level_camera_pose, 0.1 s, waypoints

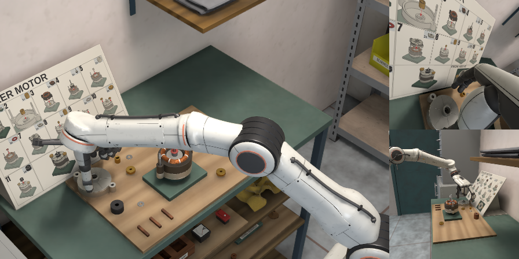R -251 1253 1229, 1 100 1, 6 -1 100, 106, tips 21 3 177, 33 130 178, 9 130 178, -14 57 93, -31 56 84. Camera 1325, 1 67 74, 100 -2 0
R437813557501600501506499600106t500500500i500500500m500500500r500500500l500500500

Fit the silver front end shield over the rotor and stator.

R437815556501600501506499600106t500499500m500499500r500499500l500500501
